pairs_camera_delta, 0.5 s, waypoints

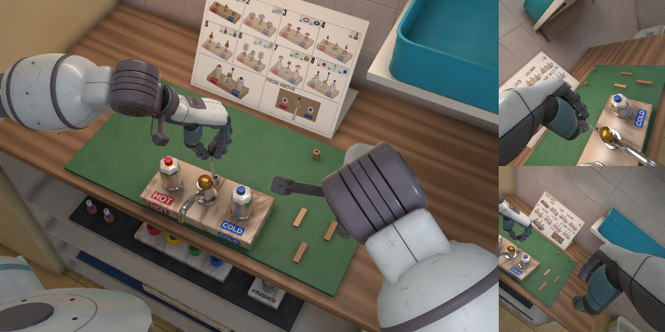R 153 67 791, 2 60 80, 36 -75 55, 42, tips 21 27 153, 30 89 155, 5 90 155. L -85 -33 1129, 2 60 80, -88 39 -27, 3, tips 22 -46 153, 34 -71 155, 9 -69 154. Base. Camera 1043, -1 -60 -80

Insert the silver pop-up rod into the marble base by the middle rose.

R: position x=+0 y=+0 z=+0 grip=+1 thumb thumb_x=+1 thumb_y=+0 thumb_z=+0 middle middle_x=+0 middle_y=+0 middle_z=+0 | L: position x=+4 y=+10 z=+12 rotation rx=+0.5 ry=+0.8 rz=-0.6 grip=-3 thumb thumb_x=+1 thumb_y=-11 thumb_z=-3 index index_x=-2 index_y=+7 index_z=-2 middle middle_x=-1 middle_y=+3 middle_z=-2 | base forward=+0 left=+0 turn_left=+0.0
